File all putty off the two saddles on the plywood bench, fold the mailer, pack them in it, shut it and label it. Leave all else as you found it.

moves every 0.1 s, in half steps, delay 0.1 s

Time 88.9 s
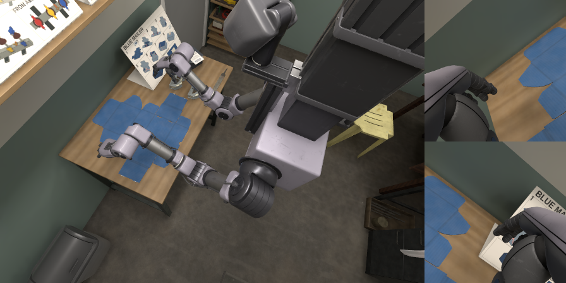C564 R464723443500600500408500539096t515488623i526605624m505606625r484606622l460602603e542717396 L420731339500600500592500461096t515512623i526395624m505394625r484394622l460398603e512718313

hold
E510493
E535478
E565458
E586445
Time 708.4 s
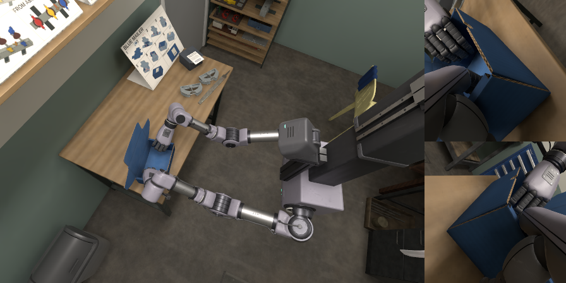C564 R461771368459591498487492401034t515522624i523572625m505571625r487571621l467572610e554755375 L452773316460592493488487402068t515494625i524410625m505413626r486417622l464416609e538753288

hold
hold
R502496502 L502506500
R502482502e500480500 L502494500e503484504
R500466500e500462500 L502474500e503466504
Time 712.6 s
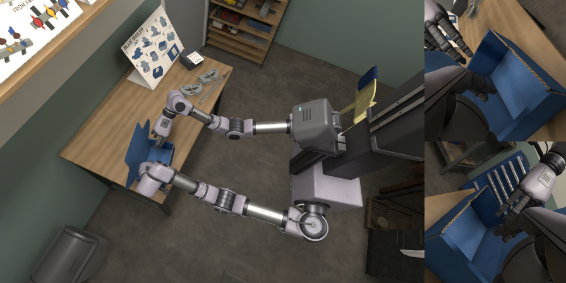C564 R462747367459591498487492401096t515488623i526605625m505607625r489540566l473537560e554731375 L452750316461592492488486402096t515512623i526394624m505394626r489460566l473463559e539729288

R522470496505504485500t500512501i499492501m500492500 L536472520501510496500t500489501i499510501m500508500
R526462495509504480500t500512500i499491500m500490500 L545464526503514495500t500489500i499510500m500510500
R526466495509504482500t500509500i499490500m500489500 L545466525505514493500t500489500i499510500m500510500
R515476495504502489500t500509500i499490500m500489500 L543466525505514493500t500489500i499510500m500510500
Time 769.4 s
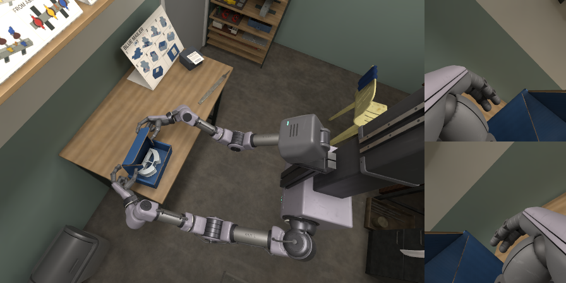C564 R444740365455518412411500546060t514510625i524584626m505584625r489540566l473537560e562755370 L431739323513518598599500487059t515490624i524416625m505416625r489460567l473462559e529747261

R496500491
R500500498t501499500
hold
Ri500499500m500498500 Li500501500m500502500
R498500499i500495500m500495500 L499500502t500499500i500505500m500505500
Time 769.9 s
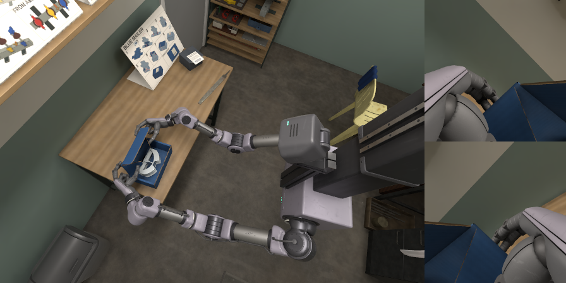C564 R443740363455518412411500546060t515509624i524584626m505584625r489540566l473537560e562755367 L432740326513517598599500487060t515491624i524416625m505416625r489460567l473462559e530748263

R495500495i499492500m500492500 L497500505i499508500m500508500
R493500496i499490500m500490500 L498500507i499510500m500510500
R493500496i499489500m500489500 L498500507i499511500m500511500
R495500495i499489500m500489500 L498500507i499511500m500511500
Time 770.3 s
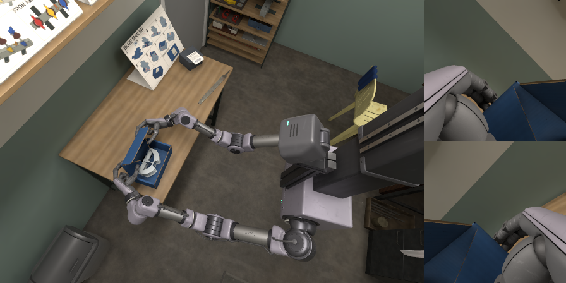C564 R442740362455518412411500546051t515509624i523575626m505575625r489540566l473537560e561755367 L432740326513517598599500487050t515491624i523425626m505426625r489460567l473462559e530747263

R495500495i499489500m500489500 L498500507i499511500m500511500
R495498495i499494500m500495500 L497500505t500497500i500501499m500500499
R495498495i499494500m500495500 L497500505t500493500i500499499m500498499r500500498l500500499
R495500495t500505500i500498499m500499499l500500499 L498500507t500492500i500499499m500498499r500500497l500500498
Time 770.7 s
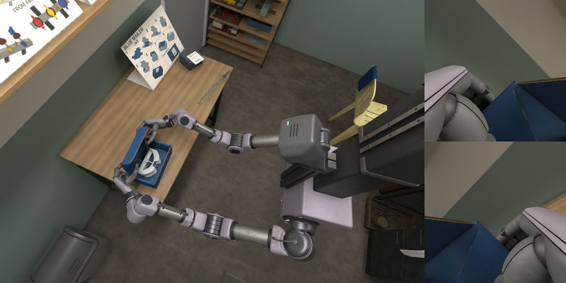C564 R441739361455518412411500546040t515509624i522563626m505564625r489540566l473537560e560754366 L431739328513517598599500487039t515489624i522434625m505434625r489460566l473462559e529746264

R495500495t500509500i500497499m500498499r500501499l500500498 L498500507t500491500i500503500m500503500r500500497l500500497
R493500496r500500497l500500497 L497500505t500492500i500504500m500504500r500500497
R493500496t500509499i500494499m500495499 L497500505t500493499i500504500m500504500r500500497l500500498
R495500495t500509499i499492498m500493499r500500497l500500498 L495500505t500493499i500504500m500504500l500499498
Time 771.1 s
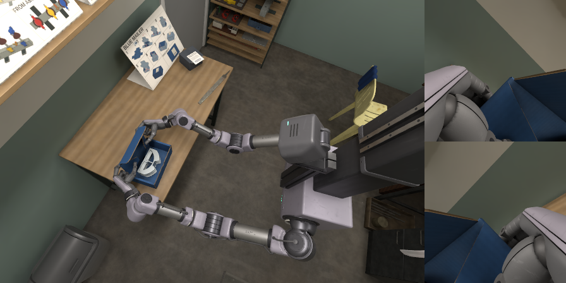C564 R440739360455518412411500546033t515514625i522562625m505562625r489540564l473538558e559753366 L431739329513517598599500487030t516481624i522437625m505436624r489460563l473462556e529745265

R495500495t500510499i499491498m500493499r500500497l500500498 L495500505t500494499i500504500m500504500r500499498
R494500493t501510499i499491498m500493498l500500498 L497500503t500494500i500504500m500504500
R496500493t501509499m500494499r500500497l500500498 L497500503t500494499i500503499m500503499r500499499
R497500495t501508499i499493499m500494499r500501497l500500498 Lt500494499i500503499m500503499
